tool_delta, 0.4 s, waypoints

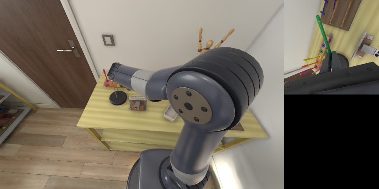R -70 447 472, 11 79 60, 55 45 -70, 6. Base. Head 4 50. Camera 662, 0 76 64, 100 0 0

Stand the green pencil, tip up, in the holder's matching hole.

R497459527501445528494 B500500500 E500499
